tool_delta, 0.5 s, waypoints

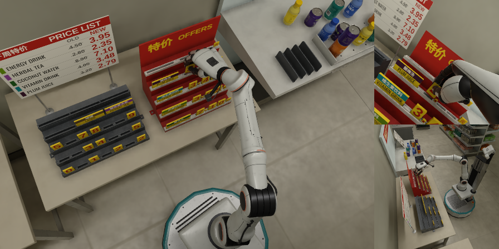R 131 1123 688, -23 93 30, -56 -38 74, 0, tips 26 75 170, 31 96 181, 4 90 181, -13 47 95, -28 47 89. Base. Camera 1353, 9 93 36, 100 -9 0

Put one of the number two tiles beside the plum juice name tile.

R502500505504501491500t500512494i500489498m501492497r499500500l501500500 B500500500
